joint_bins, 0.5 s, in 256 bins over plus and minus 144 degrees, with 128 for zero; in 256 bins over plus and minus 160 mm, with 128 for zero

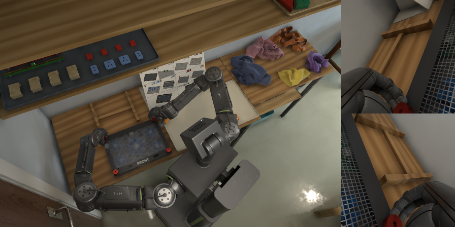R joints 97 43 -113 128 44 -65 87, 456 -90 50, -1 0 -100, 97 23 -1, 19, tips 13 24 104, 20 56 105, 6 55 105, -8 34 49, -18 33 44. L joints 98 52 -115 92 108 -37 -23, 563 202 51, 0 2 -100, -59 81 2, 19, tips 14 -24 104, 20 -54 105, 5 -55 105, -8 -34 49, -18 -34 44. Torso joints 603. Base. Camera -42 341 1362, 31 -36 -88, -70 -71 4

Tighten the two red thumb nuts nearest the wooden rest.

143 106 114 117 156 120 173 9 129 137 124 127 124 127 128 124 126 127 129 127 128 129 128 122 116 136 105 141 97 82 9 129 123 127 128 129 128 128 130 127 128 127 127 128 127 127 126 128 128 128
